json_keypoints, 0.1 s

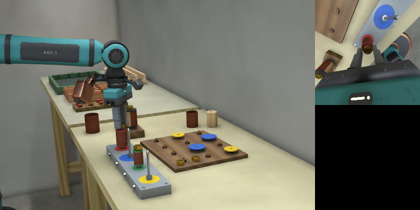R 476 -13 115, 0 0 -100, -55 -83 0, 31. Camera 338 -1430 517, 18 95 -24, 98 -19 -5
{"arm": {"points": [475.7, -13.4, 234.6, 490.3, 7.8, 114.7, 462.2, -34.5, 114.5]}}

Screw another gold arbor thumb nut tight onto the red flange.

{"arm": {"points": [476.1, -14.0, 234.7, 482.6, -3.9, 114.7, 470.3, -23.7, 114.6]}}
